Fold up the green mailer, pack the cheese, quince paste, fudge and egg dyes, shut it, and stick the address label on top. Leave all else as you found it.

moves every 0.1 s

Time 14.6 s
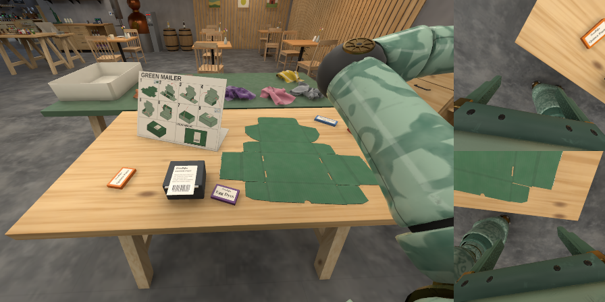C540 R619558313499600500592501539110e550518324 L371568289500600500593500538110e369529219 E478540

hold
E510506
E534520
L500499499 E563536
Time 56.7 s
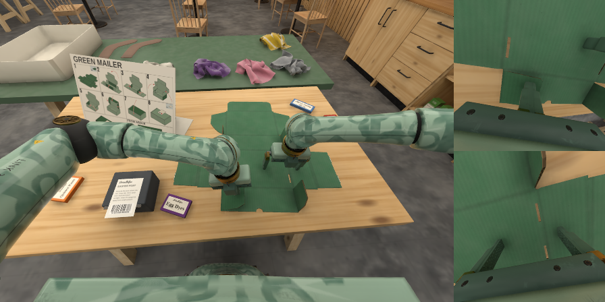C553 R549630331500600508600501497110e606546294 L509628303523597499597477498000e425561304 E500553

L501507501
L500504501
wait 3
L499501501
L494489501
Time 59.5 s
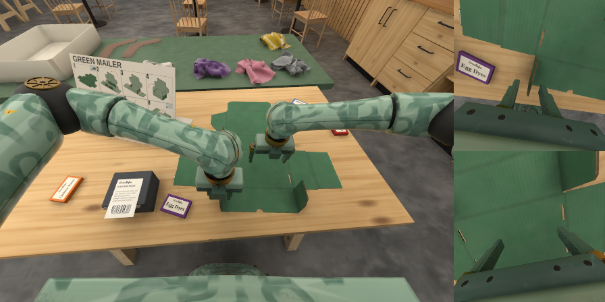C553 R535624334500600508600500497110e596543300 L494617295497600497600503498040e426544307 E500553

R497521500 L501511499
R500512499 L501503499
R500508499
R500507500
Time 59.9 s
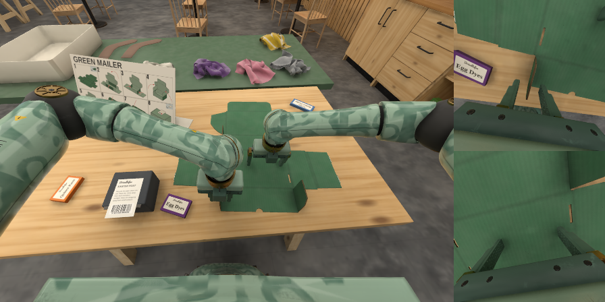C553 R534630335500600509600501498110e594547301 L495620296497600497600503498040e427547307 E500553

R500508499
hold
hold
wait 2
L500499502
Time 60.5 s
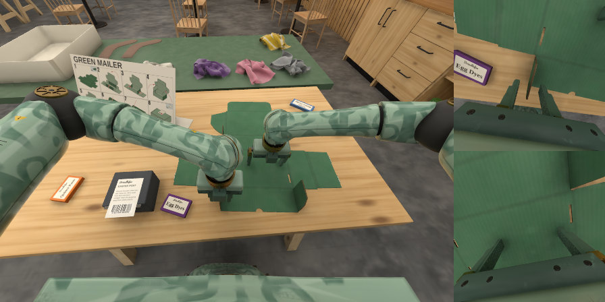C553 R534630335500600509600501498110e594547301 L495620296497600497600503498040e427547307 E500553

hold
L500500501
hold
hold
L500500501500500500460
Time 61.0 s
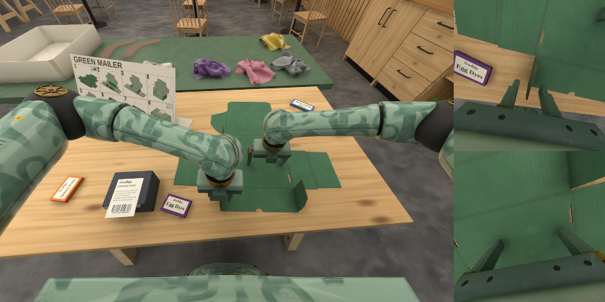C553 R534630335500600509600501498110e594547301 L495620296497600497600503498040e427547307 E500553

hold
R500509500
hold
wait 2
L499500500500500500508
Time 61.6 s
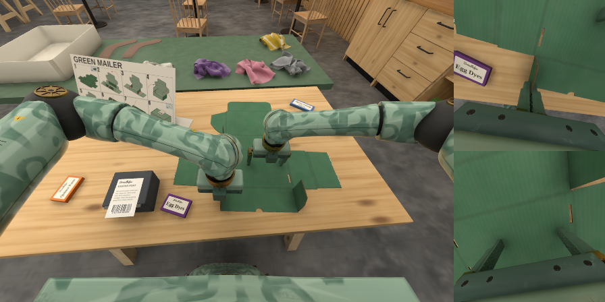C553 R534630335500600508600501497110e594547301 L495620296497600497600503498002e426547307 E500553

hold
hold
hold
hold
L500496505497501501500
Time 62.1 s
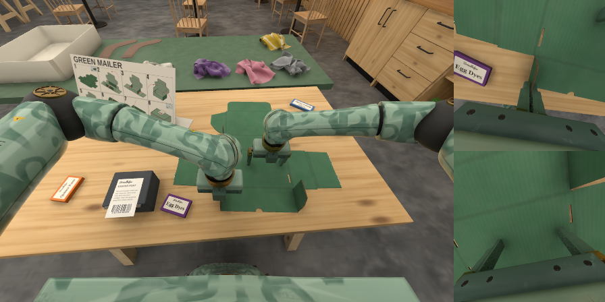C553 R534630335500600508600501497110e594547301 L495620296498600496600502498003e426547307 E500553

L501492510494501501500
L501489517492501501500
L501488521491501500500
L502490525490501499500
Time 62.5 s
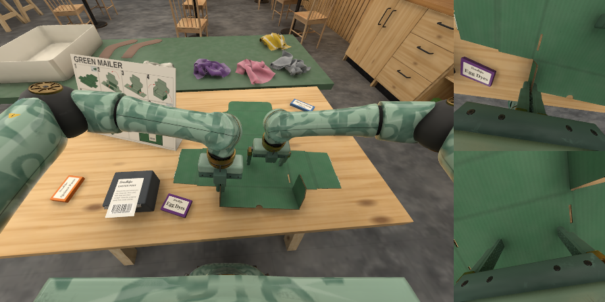C553 R534630335500600509600501496110e594547301 L495616302496598482600504496003e426546308 E500553

L502493529489500499500
L502498532488500499500
L502504532488500498500
L502512530489500499500
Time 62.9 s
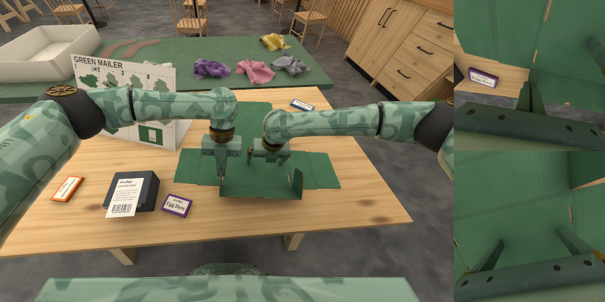C553 R534630336500600509600501496110e594547301 L495615315496592460600501494003e432547308 E500553

L501518528489500499500
L501522523492499498500
L501523518496499498500
L501518510
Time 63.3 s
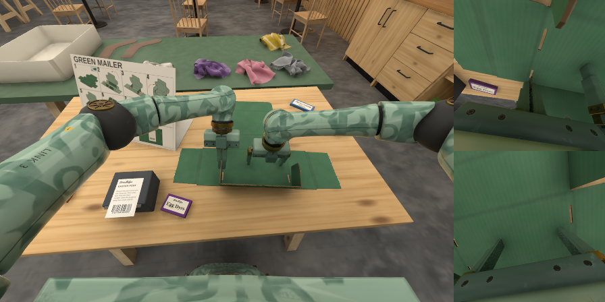C553 R534630336500600509600501496110e594547301 L496622324498586449600500495003e443554307 E500553

L501510503501500499508
hold
hold
hold
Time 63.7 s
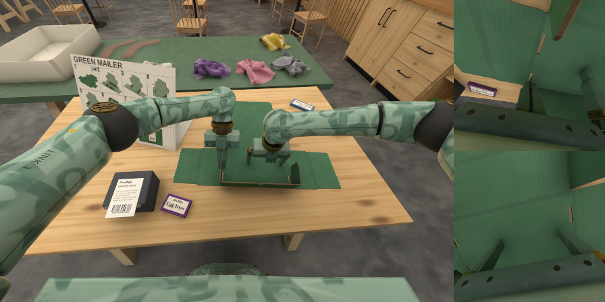C553 R534630336500600509600501496110e594547301 L496622325498586450600499495003e444555307 E500553

hold
L500506494513500500540
L500507490525499499540
L499503490530499498540e458491500
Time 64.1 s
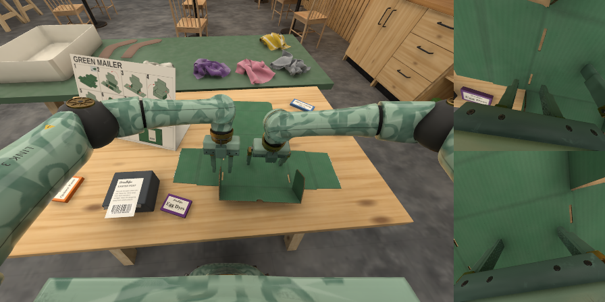C553 R534630335500600509600501496110e594547301 L496624322499596472600500495043e435553307 E500553

L499502489534499499540e468492499
L500501486539499499540e478491499
L500499485540499498527e493494500
L501499486536499498500
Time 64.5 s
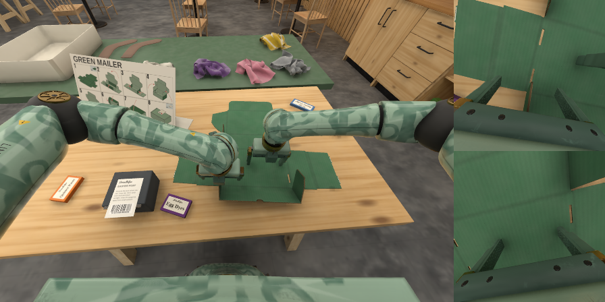C553 R534630335500600509600501496110e594547301 L495625315500595530600501497110e426549307 E500553

L502504493522499498500
L502509500507500499500
L500510503
L500507506
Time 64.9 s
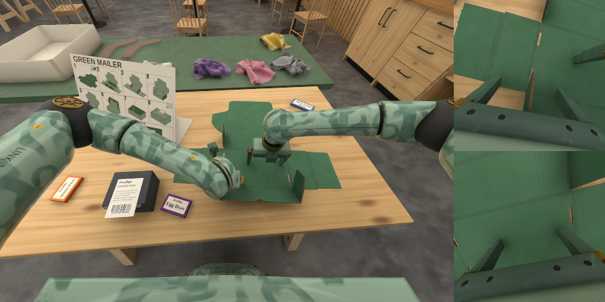C553 R534630335500600509600501496110e594547301 L495627315502591542600499497110e428552307 E500553

L500504514
L500502521
L499502527
R501508497 L499503529
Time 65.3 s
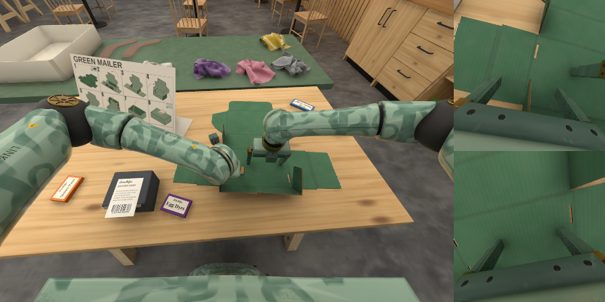C553 R534630336500600509600501496110e594547301 L496626324502591541600499497110e427551307 E500553

R501507497 L499506528
R501506497 L499507523
L499506514
hold
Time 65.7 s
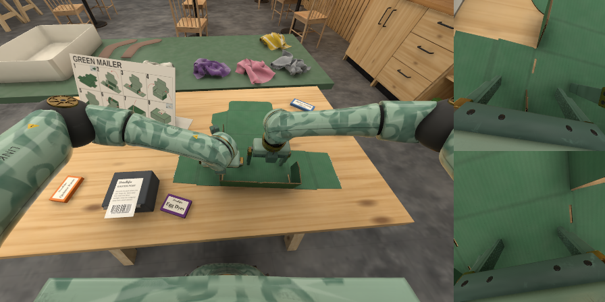C553 R534630335500600509600501496110e594547301 L496627331501591540600500498110e427551306 E500553

hold
R502501498499499500460 L499504502
R505481503499499499460 L499505506501501500500
R510458512498499499460 L499507509501502500500
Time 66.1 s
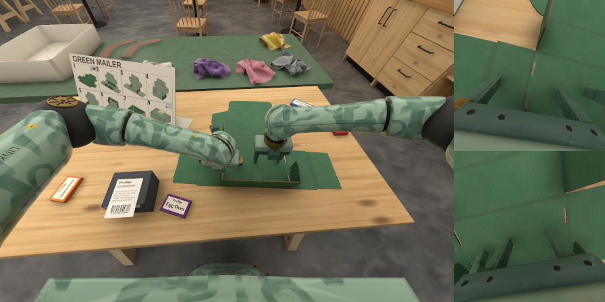C553 R536624336500600508600500497070e595545300 L496627332502591540600500497110e426552306 E500553

R518452524496500499470 L500507509
R525460535494501499500 L500507507
R531472542493501499500 L502507505
R533483544493500499500 L502507504
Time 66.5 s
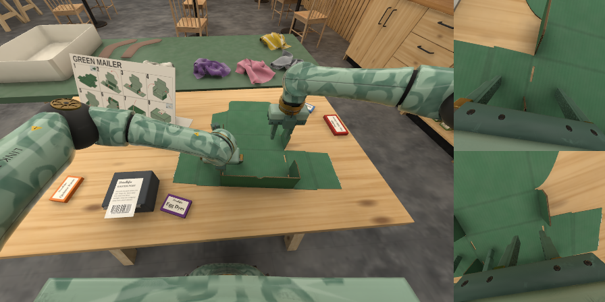C553 R548608352501600499600499496040e596536301 L496629335502591541600499496110e427553306 E500553

R531499542494500499500 L501507501
R527514536495501498500 L500506500
R516525521 L500506499
R505527507
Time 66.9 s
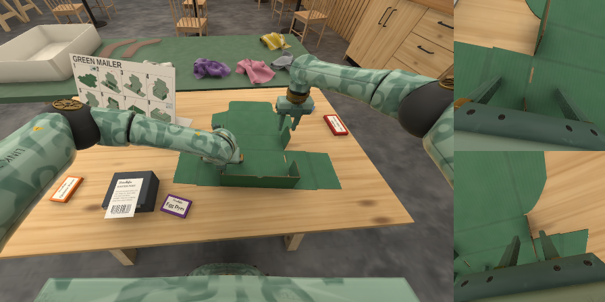C553 R557614364503600492600497496040e586542304 L496629336502592540600500496110e428553306 E500553

R501517501
hold
R500501499500500500500
hold
R500501500
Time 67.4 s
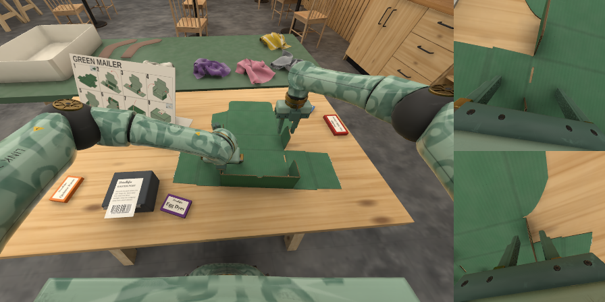C553 R557618364503600493600497496040e585545305 L496629336502592540600500496110e428553306 E500553

hold
R500500500500500500460
L500508499
L500510499
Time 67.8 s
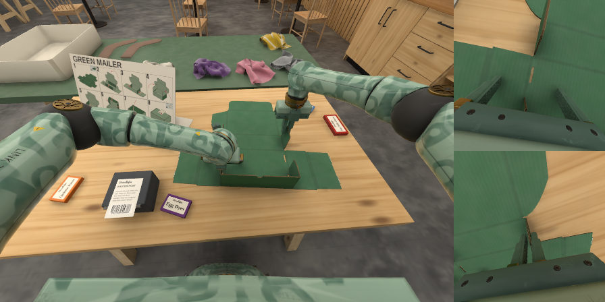C553 R557618364503600493600497496003e585545305 L496629336502591540600500496110e428553306 E500553

L500511499
hold
hold
R500500500500500500508
hold
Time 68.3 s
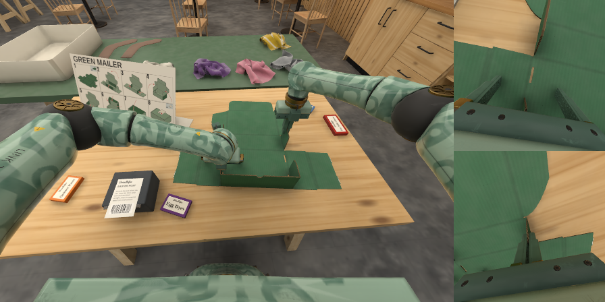C553 R557618364502600493600497496002e585545305 L496629336502592540600500496110e428553306 E500553

hold
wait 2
R500497497502500498500
R499493493504501496500
R498490487505502496500e516483495
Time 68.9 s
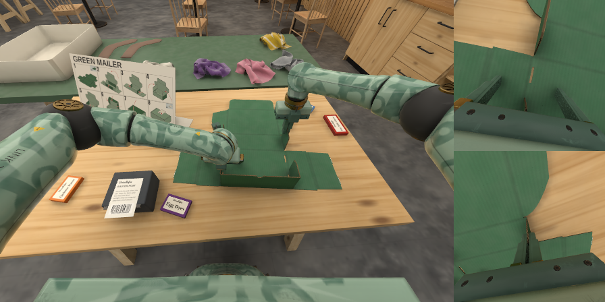C553 R557617363506600497600494495003e588543304 L497629336502592540600500495110e428553306 E500553

R497489481505503496500
R496492477506504496500
R494495475506505497500
R493499474506507498500
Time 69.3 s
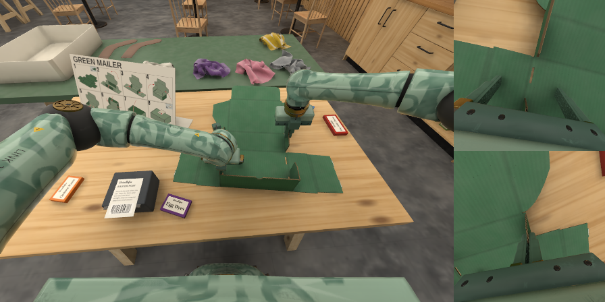C553 R556614355514599509598488487003e596536301 L497630336503591541600500494110e427554306 E500553

R493502475506507500500
R494502483503504501508
hold
hold
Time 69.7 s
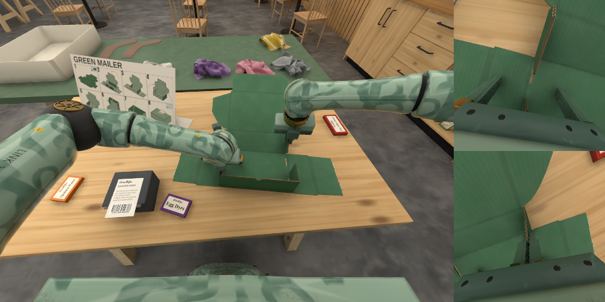C553 R555613349516597515597487480004e600534299 L497630336503591541600500494109e428554306 E500553

hold
hold
hold
R497508481503507502500
R496512465508514504500
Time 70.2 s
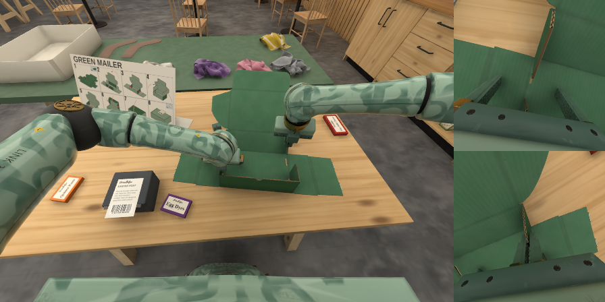C553 R554615343516597519596489473004e601534298 L497630336503591541600500494109e428554306 E500553

R495517466510513505500
R493521475509510506500
R493524481510506503508
R493526484511503500500
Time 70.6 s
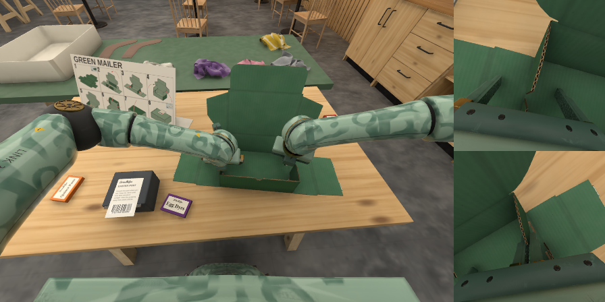C553 R552621334516593532592498461005e605538296 L497630336503591541600500494109e428554307 E500553

R494524489507501500500
R497521494502500501508
R499516498
R500512500500500500500 L498510501
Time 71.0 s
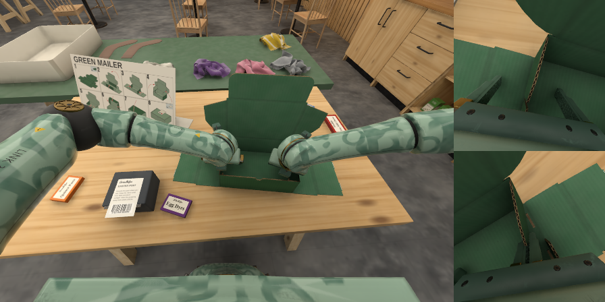C553 R551629331516591538592500461003e604544296 L497630336503591541600500494109e428554307 E500553

R500512501500500500508 L498507501
R501513502 L499504501
R501512503 L499504501
hold
hold
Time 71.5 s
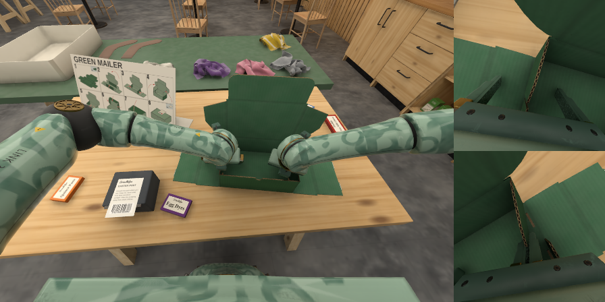C553 R551629331516591537592500461003e604544296 L497630336502591541600500496110e428554307 E500553

L500479497501500500460e496484503
L498455493501500500460e492467505
L493446495499500500460
L484454498496500501472
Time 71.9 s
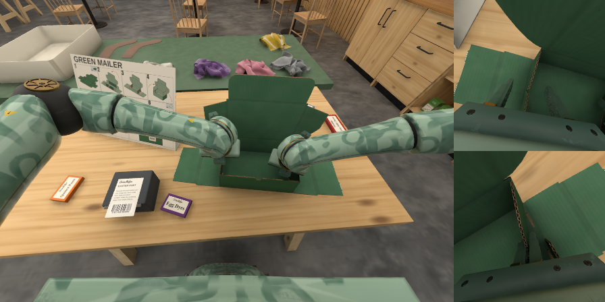C553 R551629331516591537592500461003e604544296 L496617334502591541600500495064e424542308 E500553

L466480501493501502500
L450504503489501502500
L443516503487501502500
L443518503488501503500
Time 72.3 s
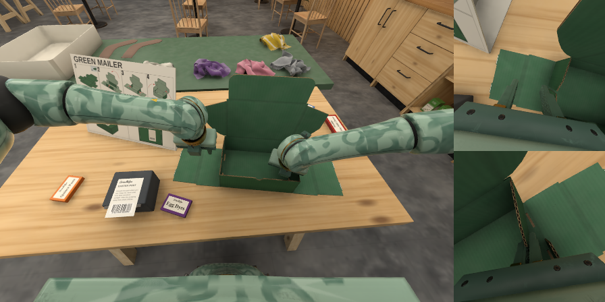C553 R551629331516591537592500461003e604544296 L476612334500596527600501494045e407539303 E500553

L444518503488501503500
L444519503488501503500
L447521503489501503500
L453522503490501502500
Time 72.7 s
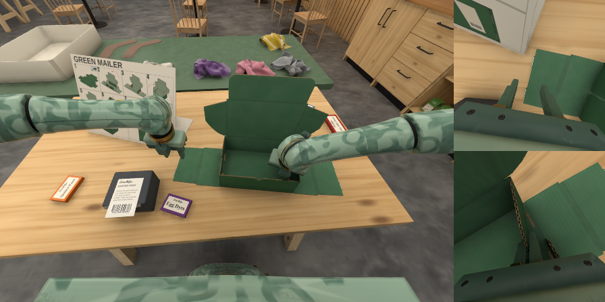C553 R551629331516591537592500461003e604544296 L451620334497599511600504491045e393543294 E500553

L470524502493501502500
L488524501
L497518501499500501500
L500512502
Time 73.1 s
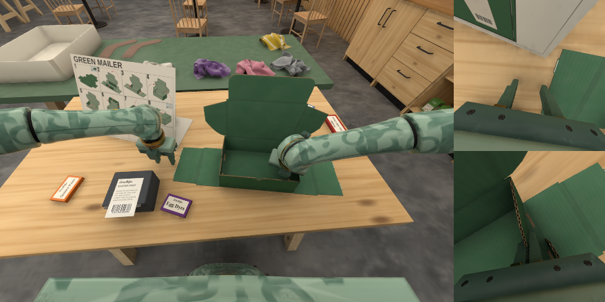C553 R551629331516591537592500461003e604544296 L443629334496600504599505490045e391547292 E500553

L500509502
L500507501
L501505501
hold
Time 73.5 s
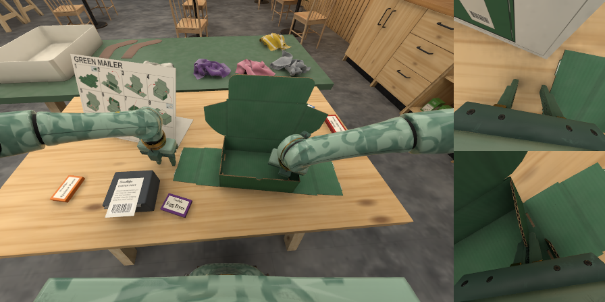C553 R551629331516591537592499461003e604544296 L443631335496600504599504490045e392549292 E500553

hold
L504503501
R501510503 L508502500
L511502500
L510501500
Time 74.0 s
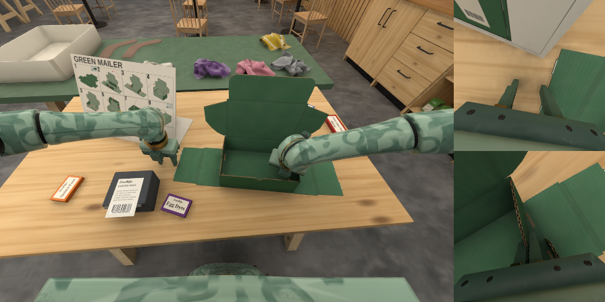C553 R551629331516591537592499461003e604544296 L445631334496600504599505490044e393548293 E500553

L507498501500500498500
L505494502500500495500
L506491501499500486500
L507490501498500478500
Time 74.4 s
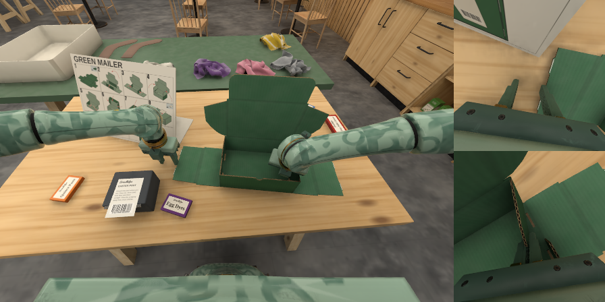C553 R551629331516591537592499461003e604544296 L446629334501600503599500490044e390548291 E500553

L509489500498500472500
L511487500499501469500
R501509503502501500500 L513483501500500472500
R501508503503501500500 L514479501501500478500
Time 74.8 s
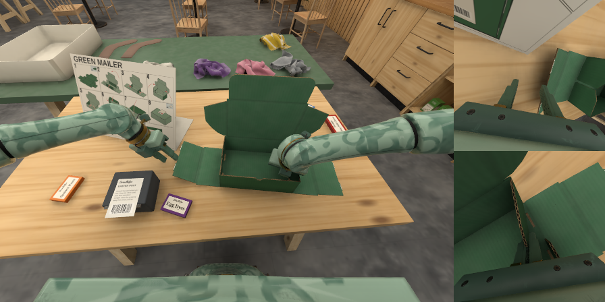C553 R551629331516591537592499461003e604544296 L450623334545589501589455490045e381552280 E500553

R501506503504501499500 L517474500503499484500
R501505503505501499500 L520472500503499489500
L525471499503499493500
L531472498503499496500
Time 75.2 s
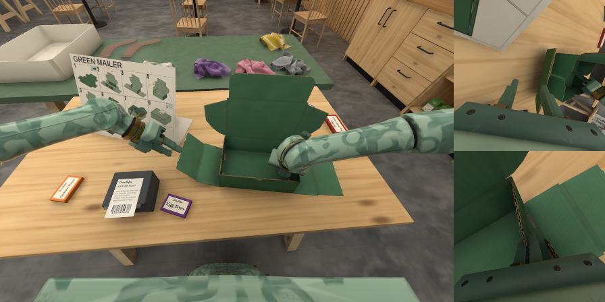C553 R551629331517591539592499461003e604544296 L458611333560580505580441488045e378551277 E500553

L537476498503499498500e508490513
L538483497503499499500
L524491498
L508498499501500500500
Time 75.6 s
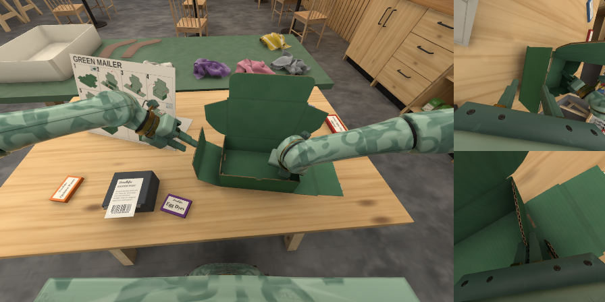C553 R551629331517590539592499461003e603544296 L471603332561579509579440487045e382548282 E500553

hold
hold
R501505502 L512502502500501496540
R501503501 L525503503500501492540
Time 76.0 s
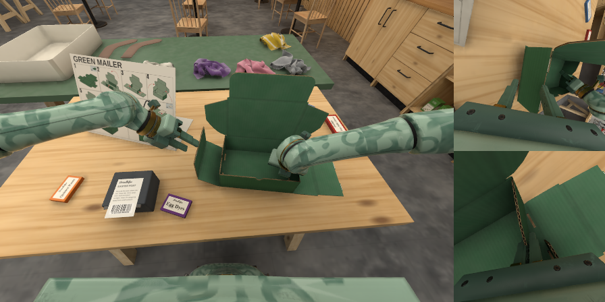C553 R551629331517590539592499461003e604544296 L473603332563577509577438487051e383549283 E500553

L536505501500501491539
L542507498500501492500
L539511496501500496500
L533515496502499501500
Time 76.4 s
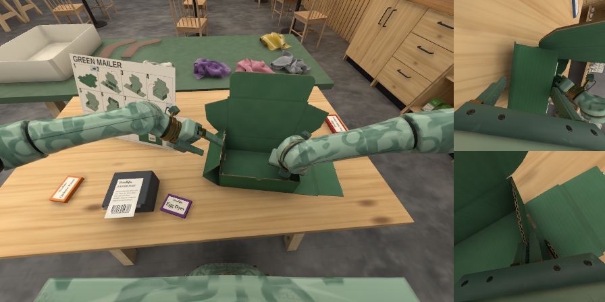C553 R551629331518590539592499460003e603544296 L490606332571570509570430486090e390556288 E500553

L525514497503498508500
R499504502 L525518495503498513500
R498504502502500501508 L524516495504497516500
R497504502502499502508 L521513495505497517500
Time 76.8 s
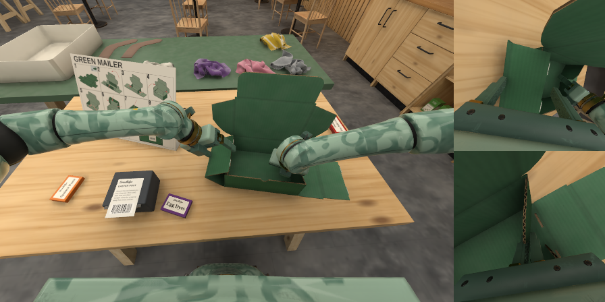C553 R552629331520590539591498459006e603544296 L496610332556581516582446485091e401551297 E500553

L516509496503498509500
R497504499501498502508
L507506498
hold
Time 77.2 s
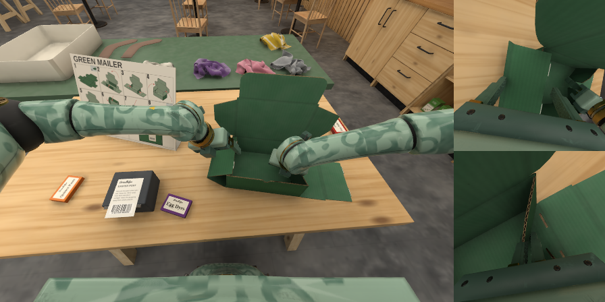C553 R552629331519589541592499460008e604544296 L499611331542588521590460484091e407548301 E500553

hold
hold
R498505500 L506506499499500497460
R498507500e498502501 L505507499500500497460
